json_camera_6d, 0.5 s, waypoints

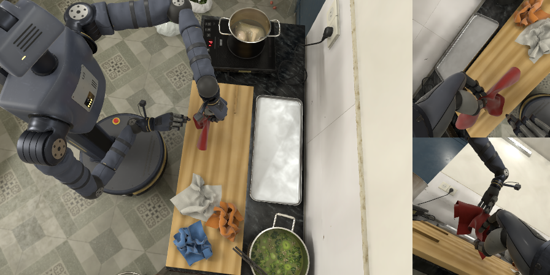R -89 -75 1252, 89 7 45, 45 -22 -87, 9, tips 15 30 124, 15 64 125, 7 44 74, -10 40 66, -21 39 59. L 9 -83 1158, -40 14 90, -85 -43 -31, 0, tips 15 -41 123, 20 -55 125, 4 -57 124, -13 -52 122, -28 -54 109. Base. Camera 2007, 1 -31 -95
{"right": {"position": [-0.089, -0.075, 1.252], "rotation": [-0.034, -0.973, 0.230, 0.450, -0.220, -0.865], "gripper": 0.009, "thumb": [0.015, 0.030, 0.124], "index": [0.015, 0.064, 0.125], "middle": [0.007, 0.044, 0.074], "ring": [-0.010, 0.040, 0.066], "little": [-0.021, 0.039, 0.059]}, "left": {"position": [0.009, -0.083, 1.158], "rotation": [-0.345, 0.891, -0.294, -0.847, -0.431, -0.310], "gripper": 0.000, "thumb": [0.015, -0.041, 0.123], "index": [0.020, -0.055, 0.125], "middle": [0.004, -0.057, 0.124], "ring": [-0.013, -0.052, 0.122], "little": [-0.028, -0.054, 0.109]}, "base": [0.000, 0.000, 0.000]}

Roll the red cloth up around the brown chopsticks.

{"right": {"position": [-0.098, -0.079, 1.253], "rotation": [-0.045, -0.975, 0.217, 0.502, -0.210, -0.839], "gripper": 0.009, "thumb": [0.015, 0.029, 0.124], "index": [0.015, 0.064, 0.125], "middle": [0.007, 0.044, 0.073], "ring": [-0.010, 0.040, 0.065], "little": [-0.021, 0.039, 0.059]}, "left": {"position": [0.009, -0.083, 1.157], "rotation": [-0.345, 0.891, -0.293, -0.848, -0.431, -0.310], "gripper": 0.000, "thumb": [0.016, -0.046, 0.121], "index": [0.020, -0.051, 0.123], "middle": [0.004, -0.055, 0.124], "ring": [-0.013, -0.052, 0.122], "little": [-0.028, -0.054, 0.109]}, "base": [0.000, 0.000, 0.000]}
